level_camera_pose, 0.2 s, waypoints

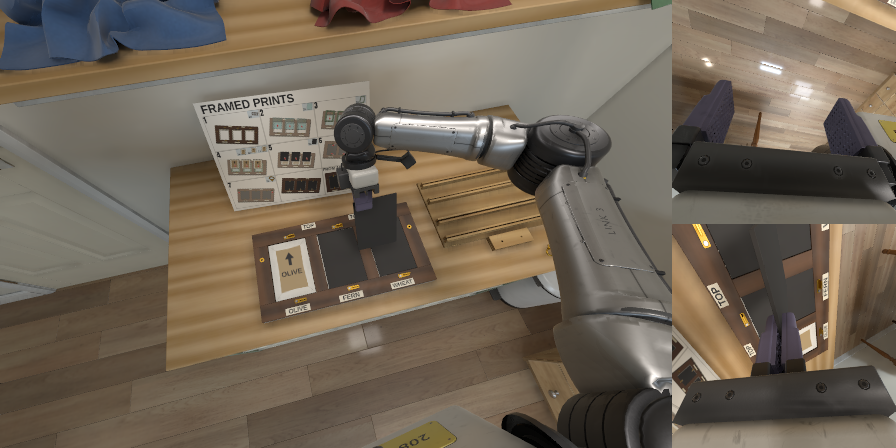R 62 525 286, 14 89 -44, 18 -46 -87, 2. L -377 239 -133, 0 100 0, 94 0 34, 94. Base. Head -20 66. Camera 1521, 0 91 41, 100 0 0
R515631322514589456518454413002 L406560217500600500594500534094 B500500500 E500500

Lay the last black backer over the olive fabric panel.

R500632315516586451517449416000
